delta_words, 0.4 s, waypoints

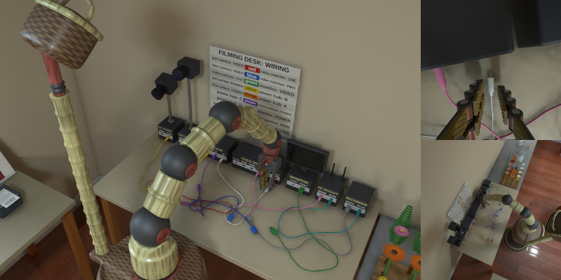R 244 1375 1371, 0 100 0, 76 0 -65, 24. Base. Camera 2271, -1 63 78, 100 1 0

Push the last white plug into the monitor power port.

R down 14 tipaway 0 B500500500
